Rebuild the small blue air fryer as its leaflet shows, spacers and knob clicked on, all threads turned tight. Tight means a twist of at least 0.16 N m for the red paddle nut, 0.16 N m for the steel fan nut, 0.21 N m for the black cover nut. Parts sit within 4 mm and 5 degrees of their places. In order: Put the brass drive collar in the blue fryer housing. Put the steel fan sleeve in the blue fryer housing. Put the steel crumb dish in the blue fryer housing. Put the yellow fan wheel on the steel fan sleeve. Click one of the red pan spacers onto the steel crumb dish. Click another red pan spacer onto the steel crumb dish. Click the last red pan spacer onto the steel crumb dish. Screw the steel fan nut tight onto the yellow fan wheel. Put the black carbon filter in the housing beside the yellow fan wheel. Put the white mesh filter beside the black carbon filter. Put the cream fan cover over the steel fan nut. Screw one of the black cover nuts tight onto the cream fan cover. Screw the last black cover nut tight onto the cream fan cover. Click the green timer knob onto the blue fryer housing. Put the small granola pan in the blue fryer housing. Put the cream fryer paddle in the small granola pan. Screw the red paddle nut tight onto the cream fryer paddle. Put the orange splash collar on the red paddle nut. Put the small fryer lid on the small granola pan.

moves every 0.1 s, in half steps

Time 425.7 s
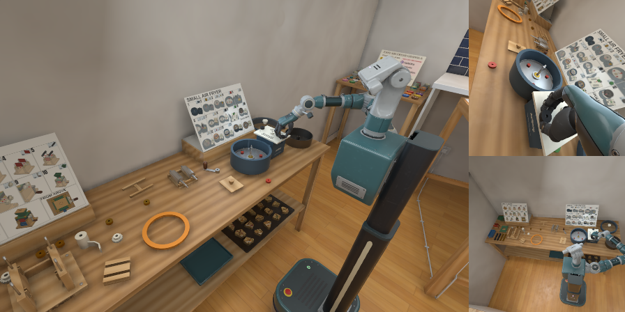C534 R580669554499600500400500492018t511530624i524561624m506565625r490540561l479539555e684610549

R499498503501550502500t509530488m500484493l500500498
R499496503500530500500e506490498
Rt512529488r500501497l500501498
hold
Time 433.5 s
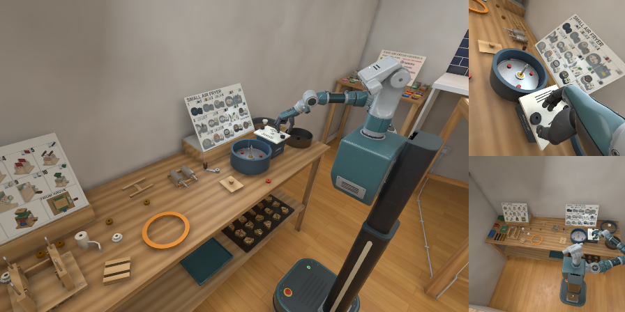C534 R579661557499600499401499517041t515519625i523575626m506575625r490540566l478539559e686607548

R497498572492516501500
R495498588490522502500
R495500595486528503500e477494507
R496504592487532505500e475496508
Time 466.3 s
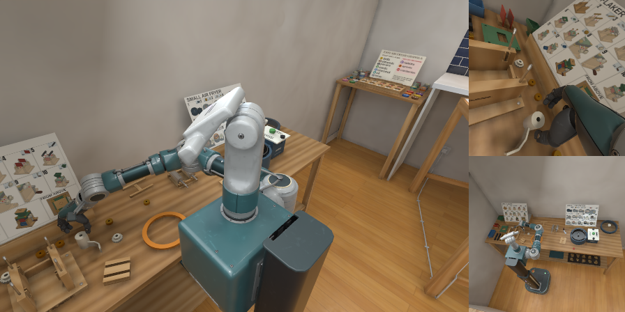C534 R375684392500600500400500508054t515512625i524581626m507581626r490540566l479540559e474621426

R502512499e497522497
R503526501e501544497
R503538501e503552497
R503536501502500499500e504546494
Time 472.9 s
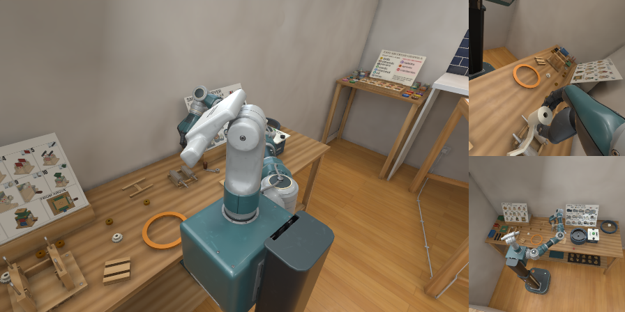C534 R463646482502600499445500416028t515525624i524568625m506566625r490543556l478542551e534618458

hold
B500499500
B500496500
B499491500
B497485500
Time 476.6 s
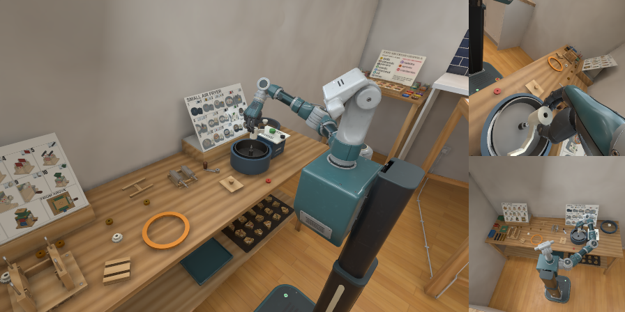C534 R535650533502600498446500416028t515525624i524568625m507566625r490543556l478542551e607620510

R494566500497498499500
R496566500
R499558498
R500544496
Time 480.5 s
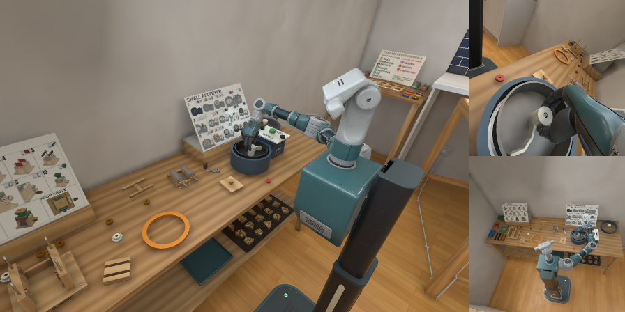C534 R534676534502600497446499416028t515524624i524568625m507566625r490543556l478542551e607631509

R500508496
R501508497
R501506497
hold
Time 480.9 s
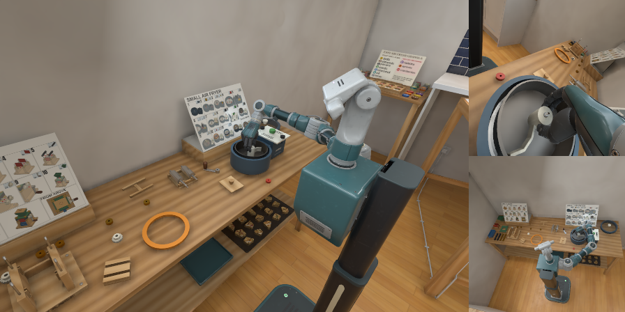C534 R534678534502600497446499416028t515524624i524568625m507566625r490543556l478542551e607632509

hold
Rt502516496i498490497m500494498
Rt501505499i499497499m500498499
Rt500499500i500501500m500501500
Rt500499500i500501500m500501500
Rt500498500i500502500m500502500
Rt500498500i500502500m500502500
Rt500495500i500506500m500508500r500499501l500499501
Rt500493500i500506500m500510500r501497503l500500503
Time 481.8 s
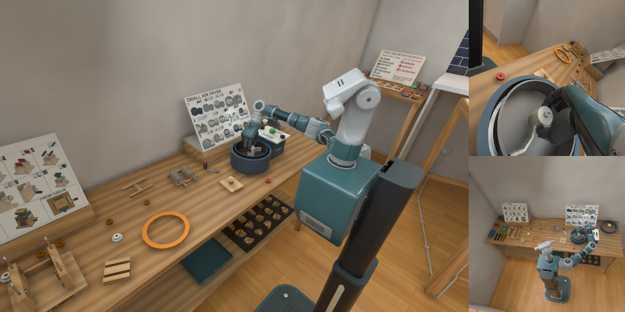C534 R534678534502600497446499416036t515521624i524572625m507570625r490542556l478542551e607632509

Rt500495500m500508500r500498506l500499504
Rt500498500m500503500r500499504l501497504
R498496496r500500503l501498505
R498480496r500500502
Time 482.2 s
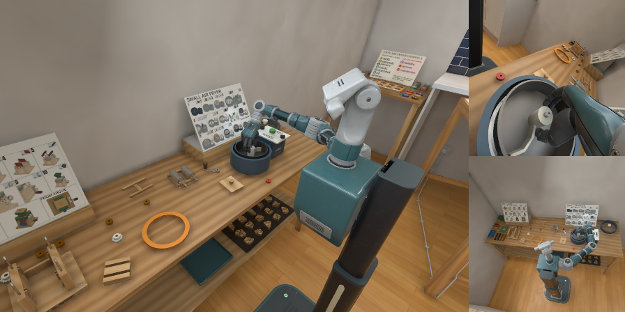C534 R534678534502600497446499416046t515516624i524577625m507577625r490540561l478539556e607632509

R500460496r500500502l501500503
R501434497r500500502l500500502
R501420497r500500502
R500420496r500500502l500500501e493464503
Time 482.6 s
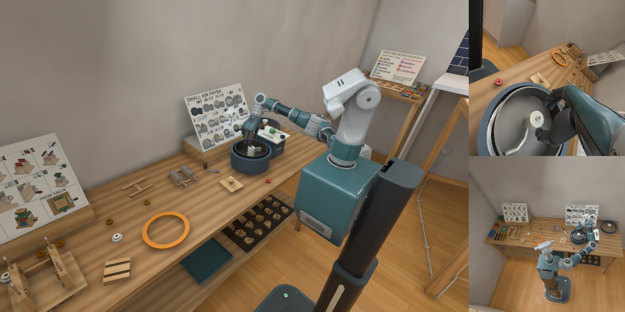C534 R534666534502600497446499416046t515516624i524577625m507577625r490540564l478539559e607627509

R500436496r500500502e493466503
R501462497
hold
hold
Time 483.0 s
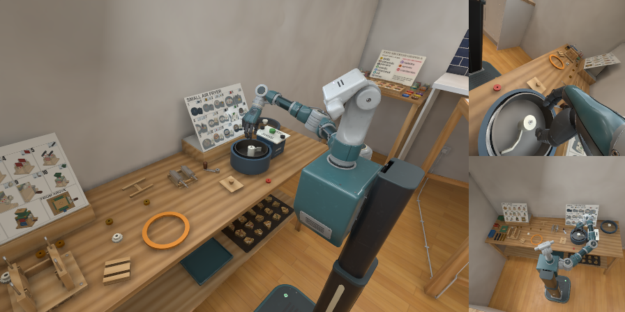C534 R534658534502600497446499416046t515516624i524577625m507577625r490540566l478539560e606623510

hold
R500498496
R501498493t500501500m500499500
R512498476t500506500i500498500m500497500r500500499l500500499
R524498453t500501500i499500500m500499500r500500501l501500500
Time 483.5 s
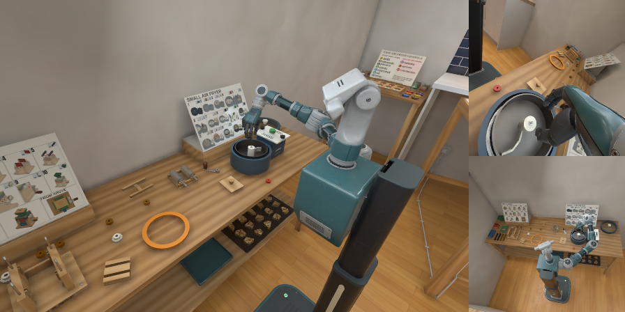C534 R535658532502600497446499416044t515517624i524577625m507576625r490540566l478539560e608623510

R541498430i500499500
R549498413501502502500r500500501
R552500405
R553504403501502502500e591498485
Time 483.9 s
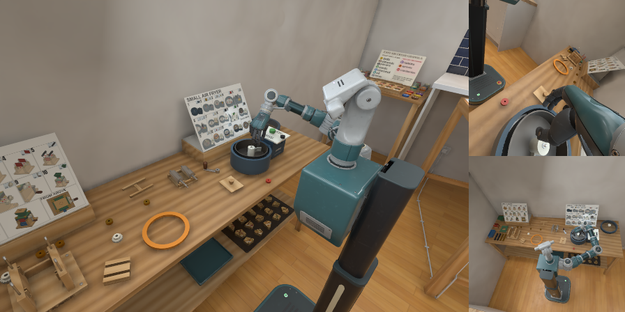C534 R544658516501600498445499416044t515517624i524576625m507576625r490540566l479539560e626626509

R553516403
R551530408500502500500
R540558423
R529582445500502500500
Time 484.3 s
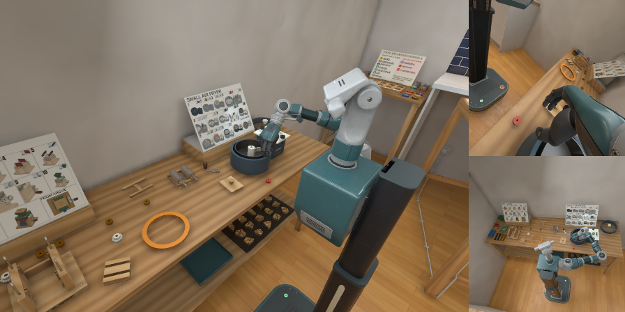C534 R555664498501600500444500417044t515517624i524576625m507576625r490540566l479539560e643626504

R514598471
R504602490501500502500
R500594496
R501580497
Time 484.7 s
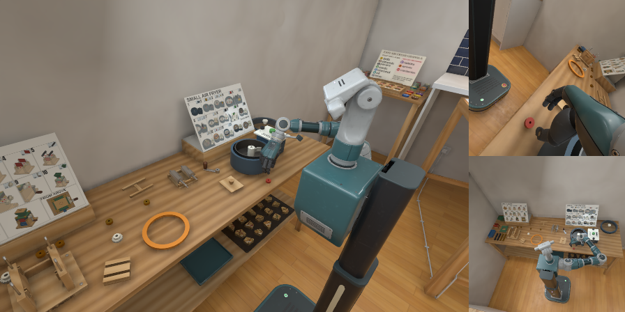C534 R557685494500600500444500417044t515517624i524576625m507576625r490540566l479539560e646631502

R501558497
R499540498e500504500
R499520498
hold
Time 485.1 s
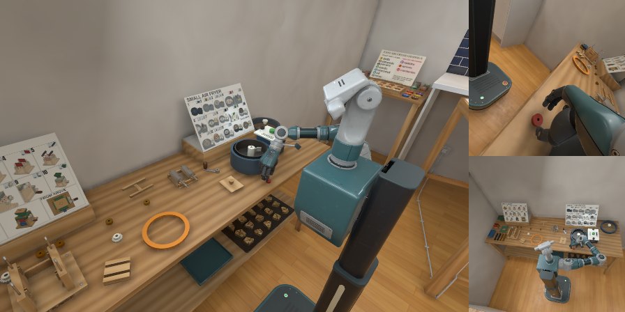C534 R556694494500600500444500417044t515517624i524576625m507576625r490540566l479539560e645633502

hold
hold
R504516498
R507532501
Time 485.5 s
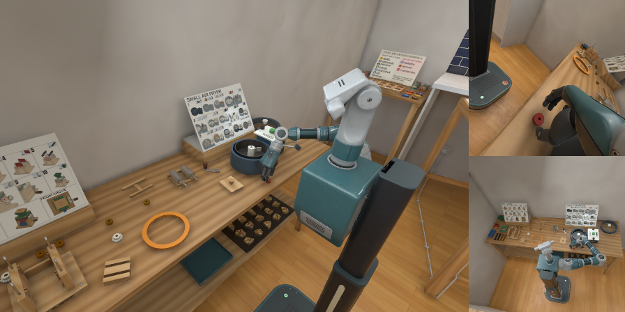C534 R557697494500600500444500417044t515517624i524576625m507576625r490540566l479539560e645634502

R506536500
R502526499
R499514498
R499504498
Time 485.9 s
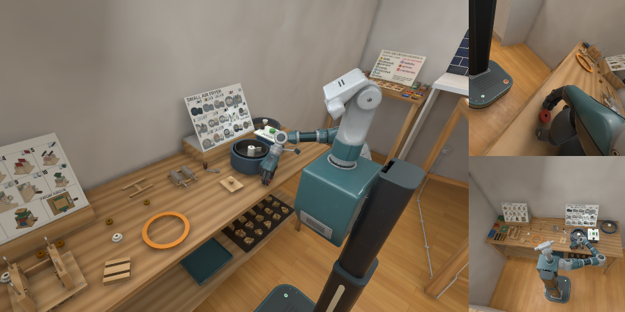C534 R558701495500600500444500417044t515517624i524576625m507576625r490540566l479539560e645635502

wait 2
Rt500503500i500497500m500497500
Rt500505500i500495500m500495500
Rt500505500i500495500m500495500
Rt500505500i500495500m500495500
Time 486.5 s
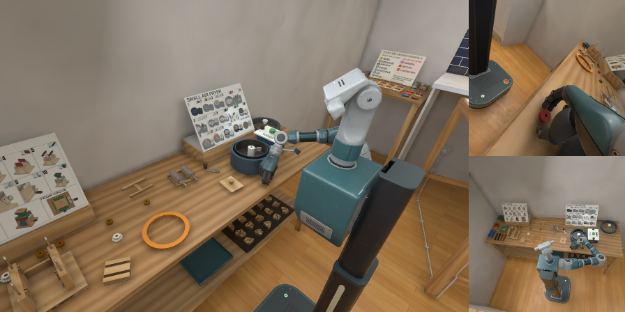C534 R558701495500600500444500417036t515521624i524572625m506572625r490540566l479539560e645635502

Rt500504500i500495500m500495500
Rt500504500i500495500m500495500
Rt500504500i500495500m500494500
Rt500505500i500495500m500494500
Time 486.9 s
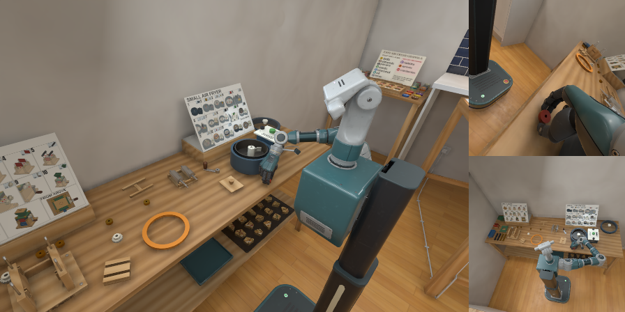C534 R558701495500600500444500417025t515526625i524566625m506566626r490540566l479539560e645635502

Rt500505500i500495500m500494500
Rt500501500i500499500m500499500
Rt500506498i499498499m500498498r500500499l500500499
Rt501511497i499496499m500496498r500500497l500500497
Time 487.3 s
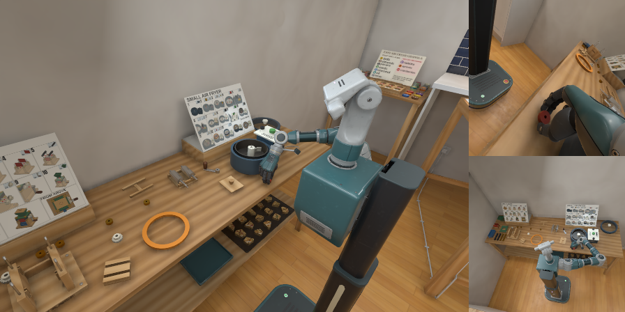C534 R558701495500600500444500417023t515526625i524564626m507564626r490540566l479539560e645635502

R500496496t501514496i499494498m499494497
R500480496r500500497
R499458498t501513497i499493498m499493498r500500497l501500497
R499432498r500500497
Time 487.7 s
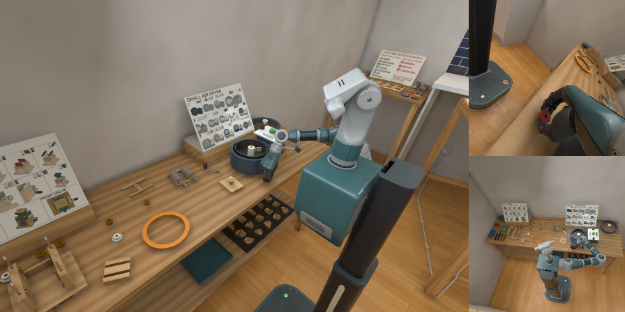C534 R558697495500600500444500417020t515528624i524564625m506562625r490540563l479539557e646634502

R501410497r500500497
R501394497i499492498r500500497l500500498
R499388498
R494388507r500501497l500500498
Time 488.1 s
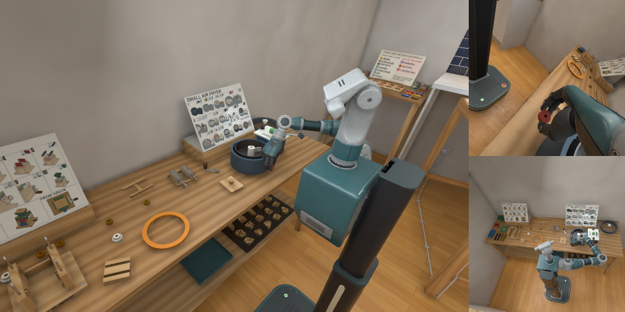C534 R558677495500600500444500417019t515529624i524564626m506562625r490540559l479539554e647629502

R487394520e481472512
R469416547e456480520
R456440572r499501499l500501499e434492524
R445466589501500497500
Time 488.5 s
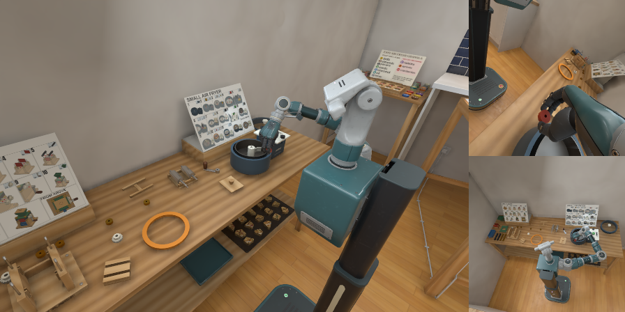C534 R552659505500600500444500417019t515529624i524564626m506561625r490541557l479539552e638625506

R443484594
R442500592r500502499l500501499
R445510589
R454524577
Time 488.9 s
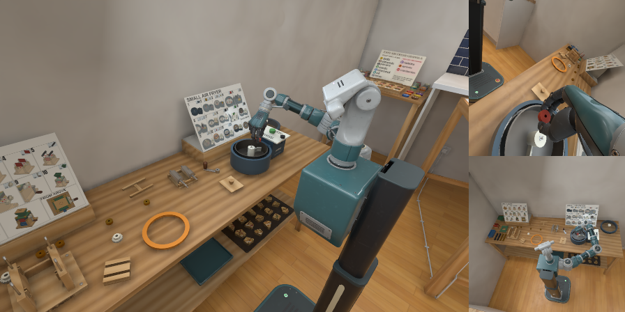C534 R540658525501600499444500417019t515529624i524564626m506561625r490542556l478541551e619625510

R464536560
R481542534
R494538511
R500524500t500510497m501498499l500501500
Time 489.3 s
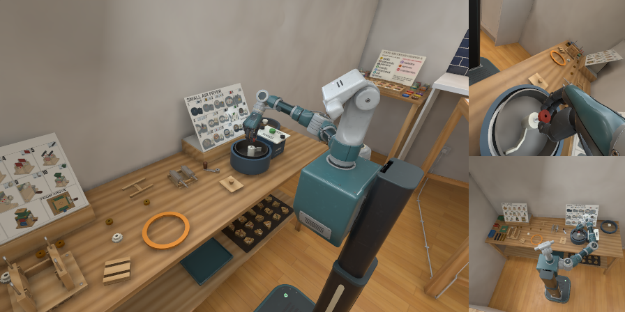C534 R535665534501600500444500417018t515529624i524564626m506560625r490543556l478541551e610627510

Rt500508498i498493498m501499500
R498500496502502499500
Rt502508498m500499499
Ri499493498
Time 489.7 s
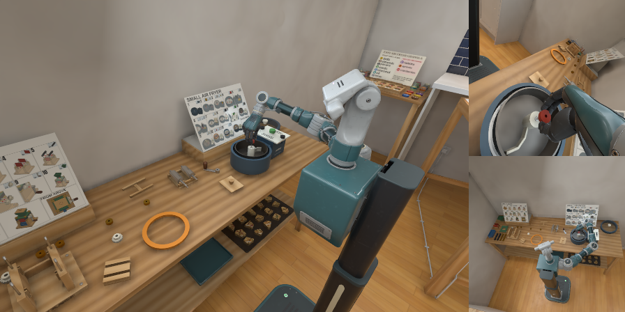C534 R535666534501600501443501418019t514529624i523564626m506561625r490543556l478542551e610628509

hold
R501502497
R500506496498500501500
R500508496497500503500
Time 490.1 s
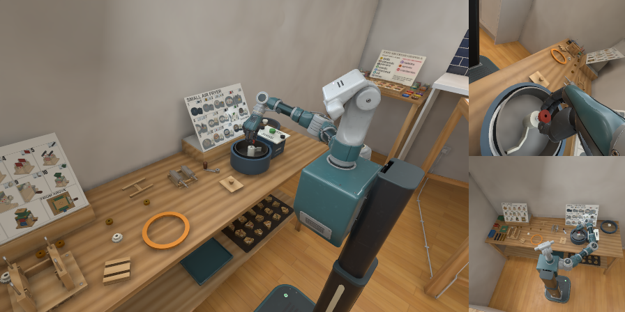C534 R535667534501600500443501418019t515529624i524564626m506561625r490543556l478542551e610628509

R500508496495500504500e498498501
R501508497e499500498
R501506497496500502500
R500508496
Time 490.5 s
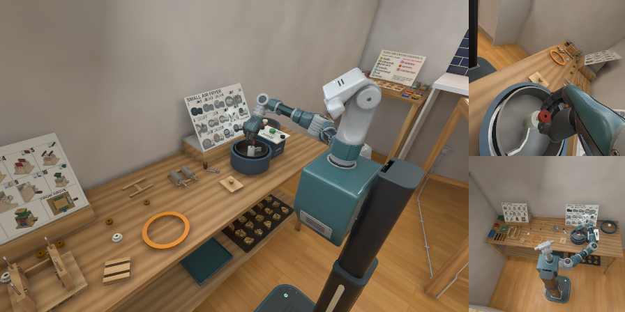C534 R535669534499600497443497418020t515528624i524564626m506562625r490543556l478542551e610629509

R500506496
R500506496
R501508497
R501508497
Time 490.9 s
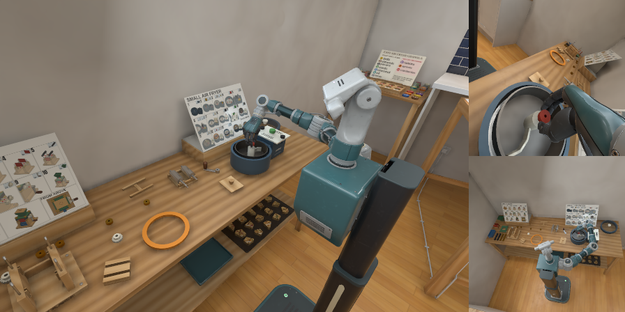C534 R535671534499600497443497418020t515528624i524564626m506563625r490543556l478542551e610630509

R501510497
R501508497t501510498m500496499
R503506497t501511498i499492498m500495499
R501498497t502512497i499491497m500494498
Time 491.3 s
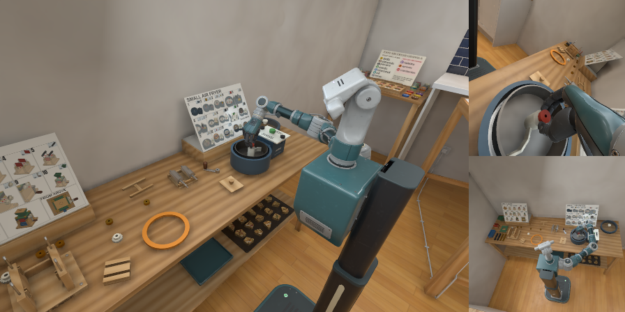C534 R535672533499600497443497418020t515528624i524564626m506563625r490543556l478542551e610630509

hold
hold
R503498497
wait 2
R505498496504500498500t501507498i499495498m500497499
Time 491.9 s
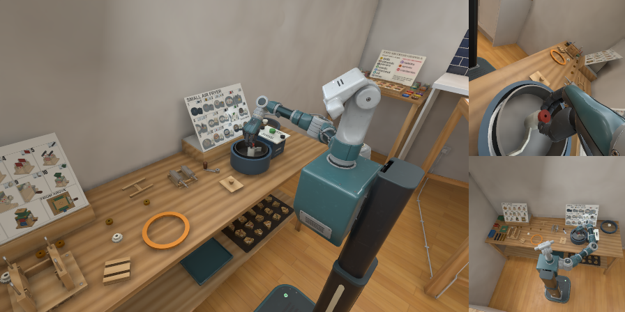C534 R535672534499600497443497418020t515529624i524563625m506563625r490543556l478542551e610630509

R508498493506500498500t500501500i500499500m500499500
R516498487506500498500t500499500i500501500m500501500
R527500482t501499500i500502500m500501500
R541498494t501499500i500503500m500501499
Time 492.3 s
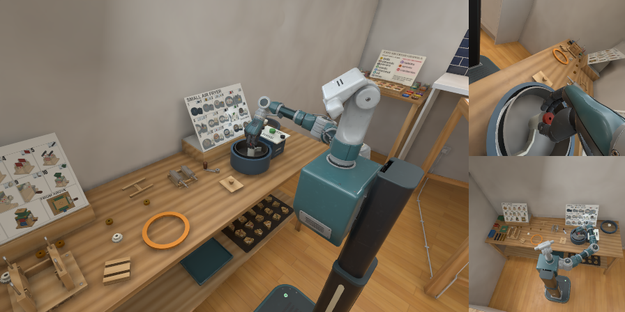C534 R538672532500600500443500418024t515527624i524565625m506567626r490543556l478542551e615630509

R539498512t501497500i500503500m500500499
R514500514t500495500i500506500m500503498r500499502l500499502
R484500509t500496500r500499504
R470498510t500498500l501498506
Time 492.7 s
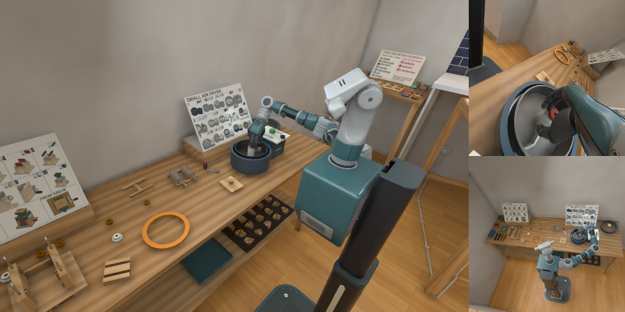C534 R541672534500600499443500418035t515523624i524571625m508575626r490542559l478541553e616630509

R467498515i499501500r500499506l501499503
R471500518m498494498l501498504
R477498518m498491498r500499505l501499503
R481498523m498492498r500499503
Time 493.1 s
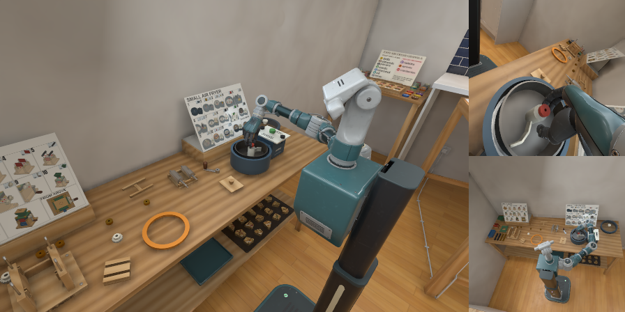C534 R535672537500600499444499417037t515523624i525578626m506571624r490541564l479539558e608630509

R483498518i499493499m499495499r500500502l500500502
R478498483i498490499m500499501r500500501
R477498444i499488499m501502501l500500501e518504501
R493496447m501502501
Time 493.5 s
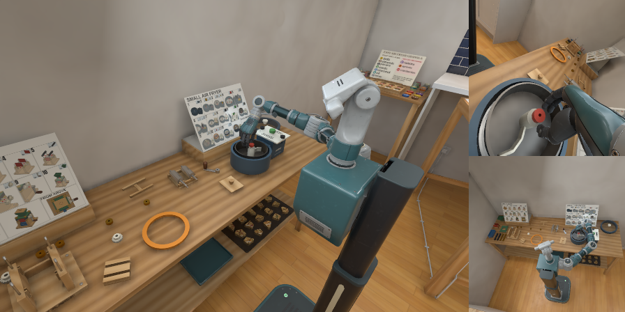C534 R531672533500600500443500418033t514521625i523568625m506570625r490540566l479539559e606630509

R511496474i500501500
R520498485
R522498480t504505499
R518498475
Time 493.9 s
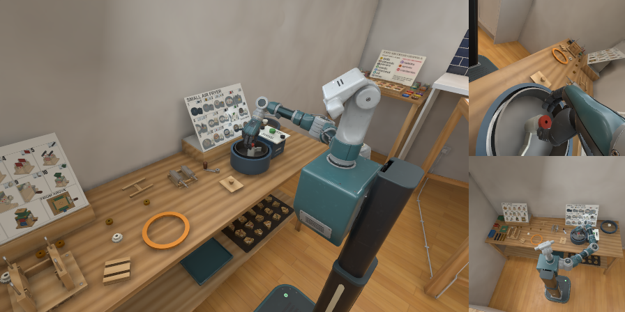C534 R535672530500600500443500418037t513518625i523570625m506570625r490540566l479539559e613630509

R515498479t505507499
R531498507t503507499
R549500536t501504500
R530500536t499500500
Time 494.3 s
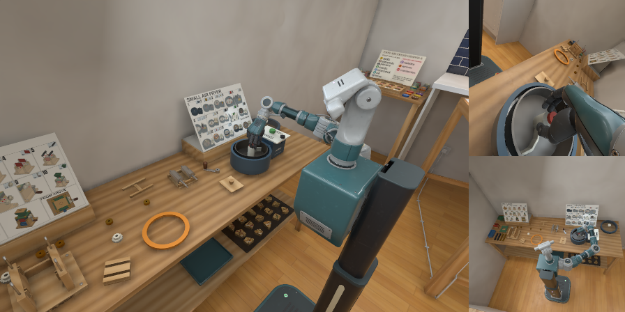C534 R542672533500600500443500418031t517525624i523570625m507573625r490540566l479539559e618631509

R493500516t498498501
R471500509
R469500515m499495499
R473500519m498493499
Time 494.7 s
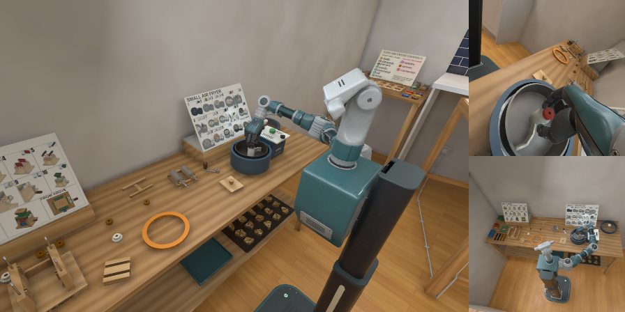C534 R537672535500600499444499417037t515523625i524572625m507577626r490540566l479539559e612630509

R477498518m498491498
R481498523m499491498
R482498520i499493499m500493498
R478498483i498490499m500499500
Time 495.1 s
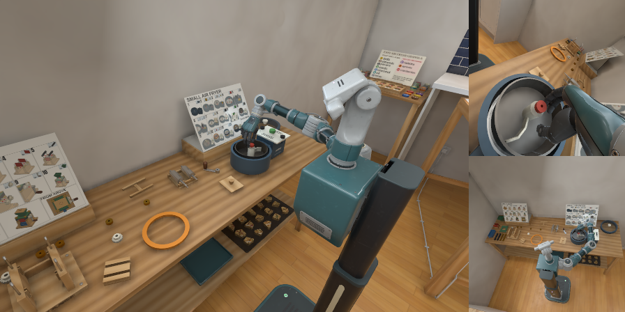C534 R533672539500600499443499418034t515523625i524577626m506567624r490540566l479539559e604629509

R477498443i499488499m500503501e518504501
R493498447
R511498474i500501500
R519498484
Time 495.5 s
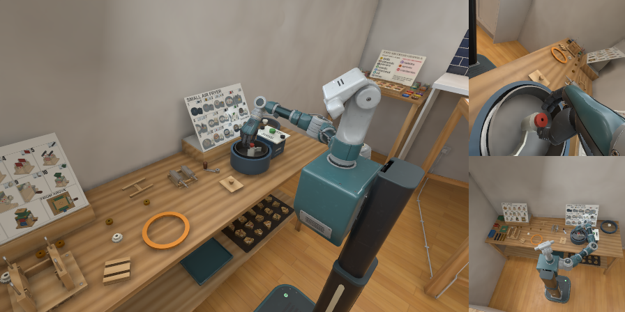C534 R533672532500600500443500418035t512519625i523568625m506570625r490540566l479539559e609630509

R520498479t503504499
R518498475t505506499
R515498479t505507499
R533498506t504508499
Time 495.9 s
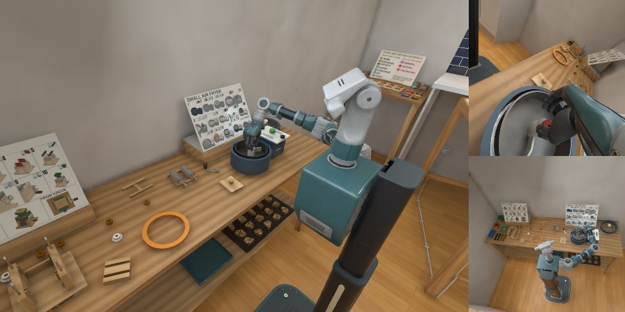C534 R536672528500600500443500418032t516523624i523570625m506570625r490540566l479539559e615631509

R549500536
R530500536t499499500
R492500516
R471498509m500497499
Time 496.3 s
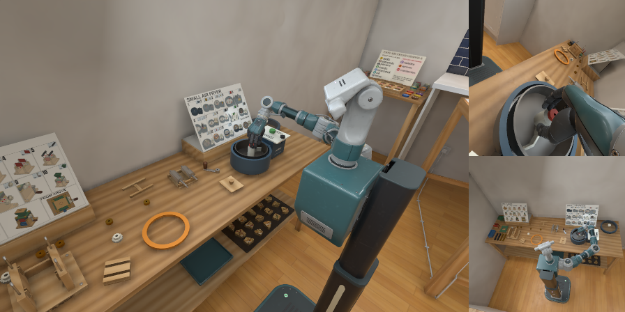C534 R541672534500600499444499417034t516524624i523570625m507576626r490540566l479539559e616631509

R467498515
R473500519m499492498
R477500518m498490498
R481498523m499491498
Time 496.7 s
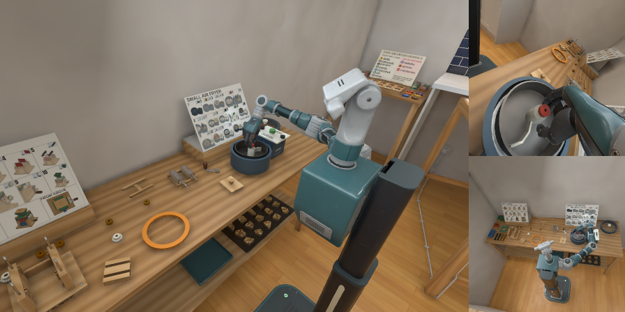C534 R535672537500600499444499417036t516523624i525577626m506570625r490540566l479539559e608630509

R482498520i499493499m499493498
R478498483i499490499m501500500
R477498443i499488499m500503501e518506501
R493498445e529504501
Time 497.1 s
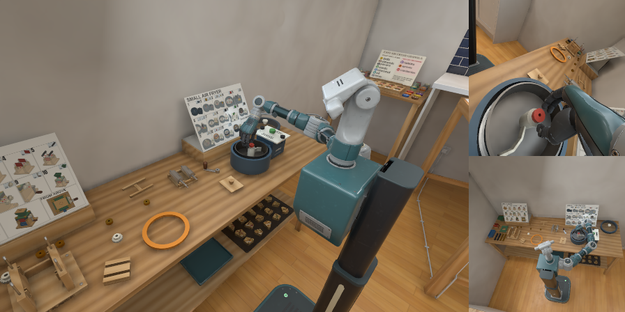C534 R531672533500600500443500418033t514521624i524568625m506569625r490540566l479539559e606630509

R512498471i500501500
R520498485m500501500
R520498481t503505500
R516498476t504506500
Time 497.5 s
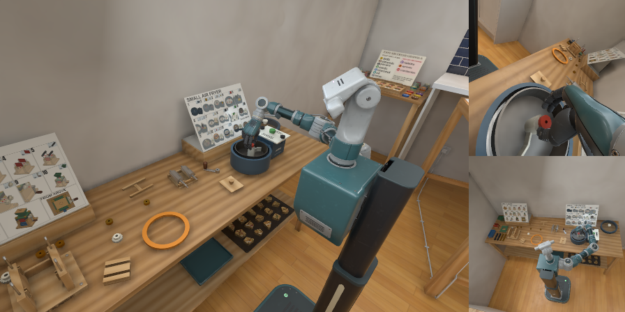C534 R535672530500600500443500418037t513518625i524570625m506570625r490540566l479539559e613631509

R515498479t504507500
R533498506t503508499
R549500536
R530500536t499499500
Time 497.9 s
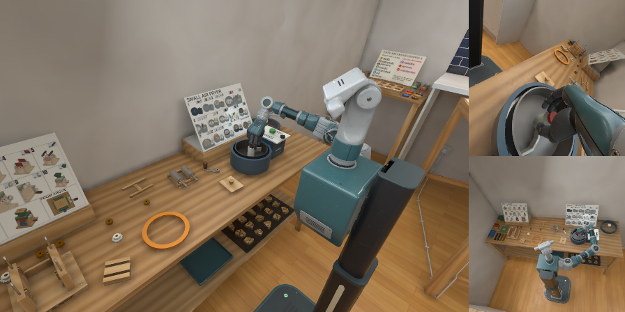C534 R542672533500600500443500418031t516526624i524570625m506573626r490540566l479539559e618631509

R492500516
R471498509
R467498515t499498500m499495499
R471500518m498492498
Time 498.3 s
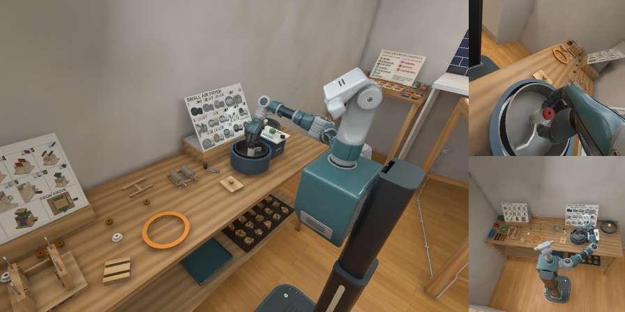C534 R537672535500600499444499417036t515523624i524572625m507577626r490540566l479539559e612631509

R477500518m499490498
R481498523m499491498
R484498519i498494499
R478498483i498490499m500499500
